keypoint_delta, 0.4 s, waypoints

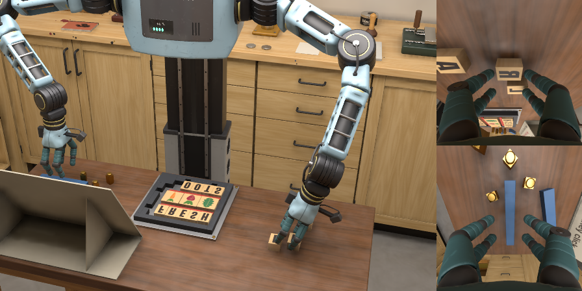R -448 926 1423, 0 100 0, -28 0 -96, 46, tips 19 -31 131, 19 31 131, -19 31 131, -19 -31 131. L 180 959 1162, -33 94 10, -30 0 -95, 47, tips 19 31 131, 19 -32 131, -19 -31 131, -19 32 131. Base. Camera 991, 0 51 86, 100 0 0

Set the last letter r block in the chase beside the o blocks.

R501500499498500502498500502t500500500i500500500m500500500r500501500 L500500501508500520492500475t500493500i500507500m500507500r500493500 B501500500
